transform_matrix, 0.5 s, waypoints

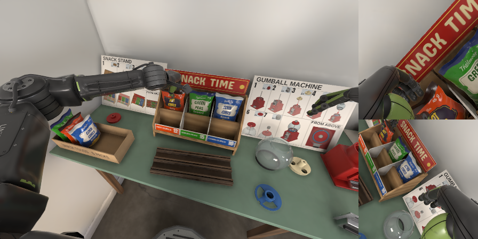R 377 -323 337, 0 1 -100, 89 46 0, 96, tips 15 -12 123, 21 106 124, 4 106 125, -13 107 122, -28 104 102. L 630 116 223, 34 5 -94, -91 24 -32, 27, tips 15 -26 124, 21 -68 125, 4 -67 125, -12 -68 122, -27 -70 109. Base. Head 9 45. Camera 103 12 582, 70 11 -71, 16 -99 0
right matrix: -0.455 0.890 -0.003 0.377 0.890 0.455 0.015 -0.323 0.014 0.004 -1.000 0.337; gripper: 0.096; thumb: 0.015 -0.012 0.123; index: 0.021 0.106 0.124; middle: 0.004 0.106 0.125; ring: -0.013 0.107 0.122; little: -0.028 0.104 0.102
left matrix: -0.212 -0.915 0.344 0.630 -0.969 0.243 0.049 0.116 -0.129 -0.323 -0.938 0.223; gripper: 0.027; thumb: 0.015 -0.026 0.124; index: 0.021 -0.068 0.125; middle: 0.004 -0.067 0.125; ring: -0.012 -0.068 0.122; little: -0.027 -0.070 0.109
base: 0.000 0.000 0.000
head: 0.158 0.787

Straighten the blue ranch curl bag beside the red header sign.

right matrix: -0.455 0.890 -0.003 0.377 0.890 0.455 0.015 -0.323 0.015 0.004 -1.000 0.337
left matrix: -0.216 -0.914 0.344 0.623 -0.968 0.246 0.047 0.034 -0.127 -0.323 -0.938 0.259; thumb: 0.015 -0.025 0.124; middle: 0.004 -0.068 0.125; little: -0.027 -0.069 0.109
base: 0.000 0.000 0.001
head: 0.152 0.785
